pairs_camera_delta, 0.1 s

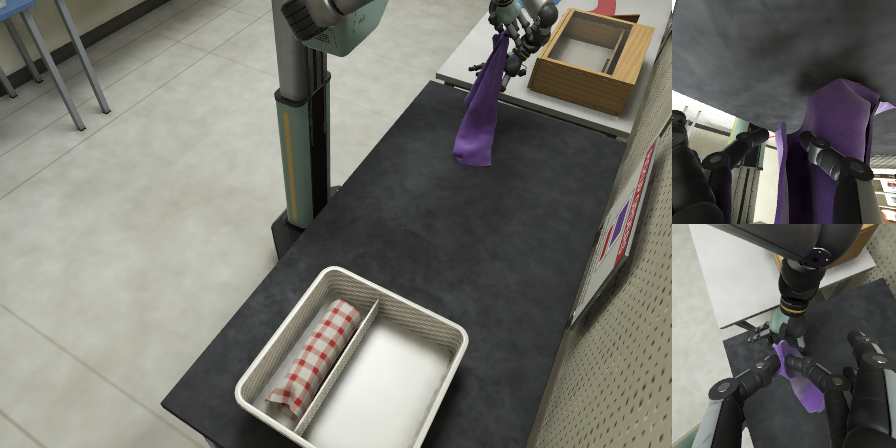R 530 -603 1555, 32 30 90, 67 60 -44, 2, tips 0 -12 144, 23 78 145, 0 8 144, -23 77 145. L 529 -478 1752, -61 64 47, 28 73 -62, 33, tips 0 26 145, 23 -102 129, 0 -25 146, -23 -101 130. Base. Camera 1147, 0 -65 -76

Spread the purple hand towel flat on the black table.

R: position x=+0 y=+0 z=+0 grip=-2 thumb thumb_x=+0 thumb_y=+10 thumb_z=-4 index index_x=+0 index_y=+0 index_z=+0 middle middle_x=+0 middle_y=-14 middle_z=-7 ring ring_x=+0 ring_y=+0 ring_z=+0 | L: position x=+0 y=+0 z=+0 grip=+1 thumb thumb_x=+0 thumb_y=+0 thumb_z=+0 index index_x=+0 index_y=+0 index_z=+0 middle middle_x=+0 middle_y=+0 middle_z=+0 ring ring_x=+0 ring_y=-2 ring_z=-1 | base forward=+0 left=+0 turn_left=+0.0
